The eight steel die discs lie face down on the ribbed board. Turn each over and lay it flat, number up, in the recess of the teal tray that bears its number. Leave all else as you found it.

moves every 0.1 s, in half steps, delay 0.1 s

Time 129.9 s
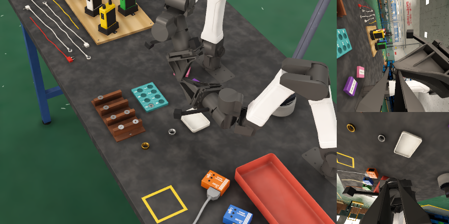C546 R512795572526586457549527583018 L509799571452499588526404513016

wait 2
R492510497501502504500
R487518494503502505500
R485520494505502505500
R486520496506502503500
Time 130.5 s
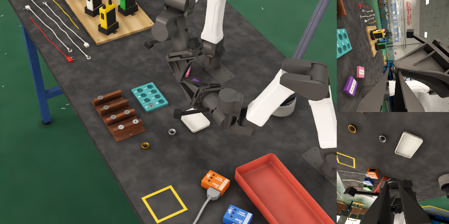C546 R511795572525587456549528583018 L509799571452499588526404513016

R490518497
hold
hold
hold
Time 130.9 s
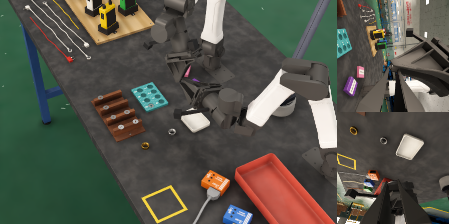C546 R510796572524587457549527583018 L509799571452499588526404513016

L504518503498500500484
hold
hold
R496512497502502500496
R496512497502502500516
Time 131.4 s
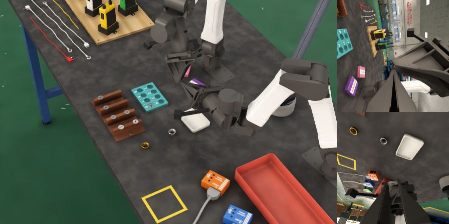C546 R510796572524587457549527583018 L509800571452500588526404514000

hold
hold
hold
R494508501
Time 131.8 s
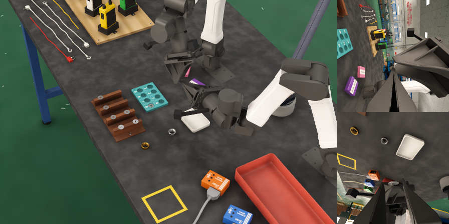C546 R510796571523587457549528583034 L509800571452500588526404514000

R487500504502500502500
R483494506498506500500 L502508502503502496500
R483490506492516497500 L496498497510504489500
R480488509485528494500 L495494495524504461500
R482486512479540491500 L494492497543506423500
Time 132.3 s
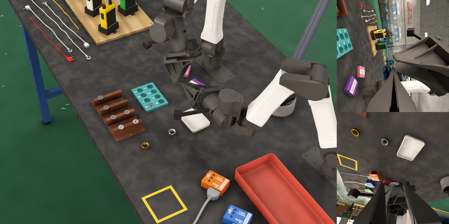C546 R508796572522587456551528581034 L509800570452500588524404513000

R486486516473546488500 L496490499563506388500
R489486519473550488500 L496482499575506361500
R489488519473552490500 L496474497583504346500
R491492519475552490500 L499474496586504339500
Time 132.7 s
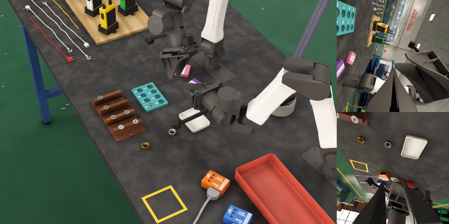C546 R506795576516582446567532568034 L508802571454499589481402489000

R497496518477554493500 L503484496587504331500
R504496517477554493500 L506494499588506325500
R508496513477556495500 L512500502589508321500
R511498510477556495500 L514498504591508321500
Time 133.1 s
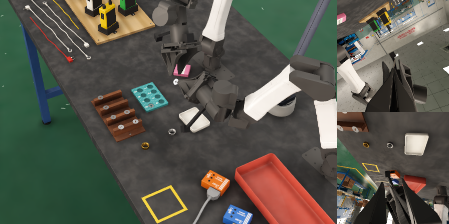C546 R507796579506577436580534549034 L507799570453497588427445459000

R514498504477556495500 L514502504591508319500
R517498496477556493500 L511514506589510317500
R513496492477556493500 L512524504587510319500
R510494485475558492500 L512520504581510332500
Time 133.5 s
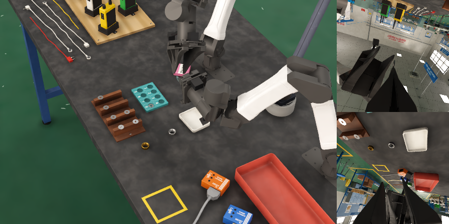C546 R510796581495572430589535530034 L507796570453495588412512454000

R505492479475558492500 L512510502572508353500
R502492474473558492500 L508502501560506377500
R496492469475558492500 L504494501548506406500
R492496469475556492500 L498490500536504433500
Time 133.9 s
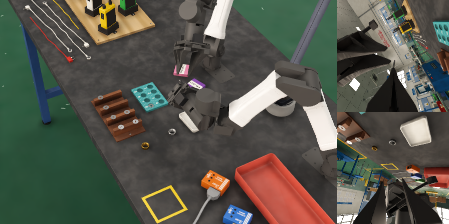C546 R514796579481565427594533505034 L509800570453498588448581474000

R490498468479552493500 L496490497527504453500
R492502471483544493500 L494492497519502468500
R494496473487534494500 L495494495513502480500
R494484471486522496500
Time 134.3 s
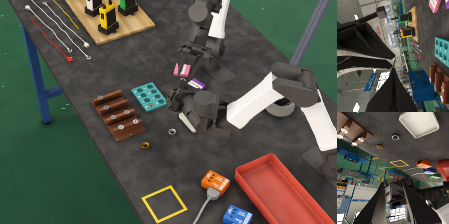C546 R514795575469560426594530485034 L509799571454499589469594485000

R494476475488514498500
R495472481
hold
L491500495
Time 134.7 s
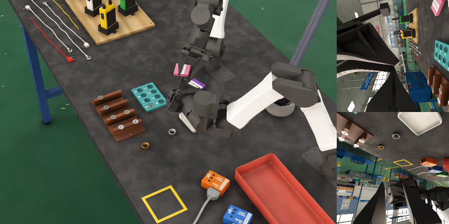C546 R514795573465559427593528478034 L509799571454499589472595487000

R498476486492502503500
hold
hold
R498480488494502501482
hold
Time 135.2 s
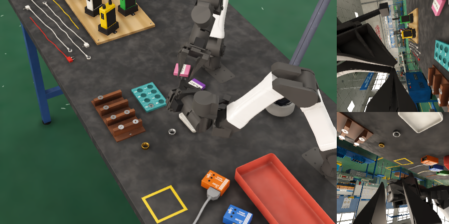C546 R514794573465558427593528478033 L509799571454498589473595487000

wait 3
R500480488494500501497
hold
hold
L491502495502500500516
hold
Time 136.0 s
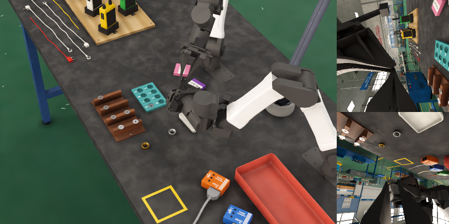C546 R514794573465558427593528478018 L509799571454498589473595487000

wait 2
R502494502496500499500
R508516527502498498500
R505538551505500493500
R498560570504508488500
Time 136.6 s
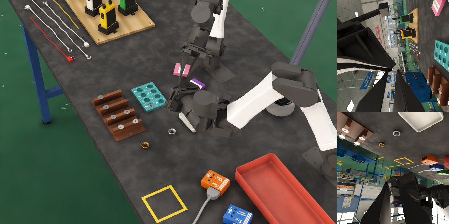C546 R514794573465558426593528477018 L509799571454498589473595488016

R481578574503520482500
R465588562497528477500
R454592540494534475500
R442594522489538476500
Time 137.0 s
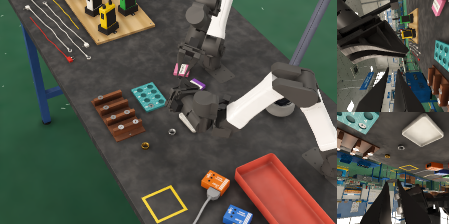C546 R510803584461561431592523469018 L509799571454498589473595488016

R436594509487540478500
R435598503487542478500
R437600505489544476500
R444596508493548477500
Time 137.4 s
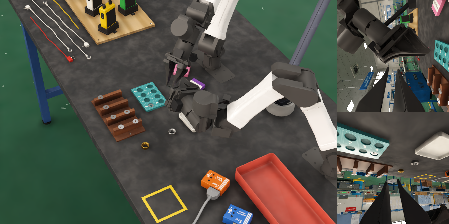C546 R501819589455566440586513451018 L509799571454498589473595488016

R452584507493550477500
R463572507495550479500
R469552502494548483500
R471526490494540489500
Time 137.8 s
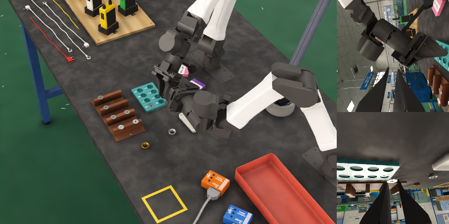C546 R496832590453573450575504434018 L509799571454498589473595488016

R474508482493530495500
R479494481
hold
L492502497
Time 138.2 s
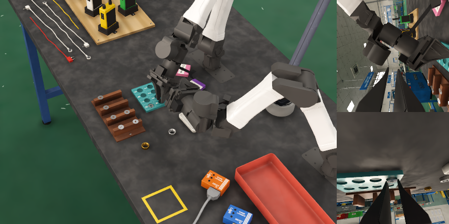C546 R494836590450575456567501426018 L509799571454498589473595488016

hold
R488486486
hold
R491490491496504501500
R498494498498504498500
R500496500501506496500
hold
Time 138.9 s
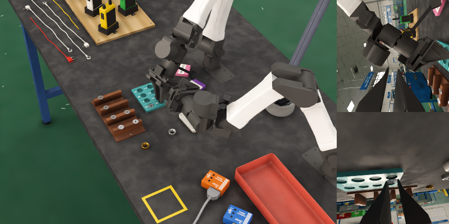C546 R494835590450575457565500424018 L509799571454498589473595488016

hold
hold
R498494500
hold
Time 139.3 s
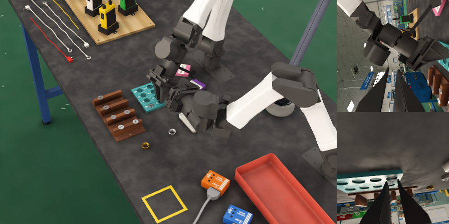C546 R495836590450576457564499423018 L509799571454498589473595488016

hold
R496492497500502500508
hold
hold
hold
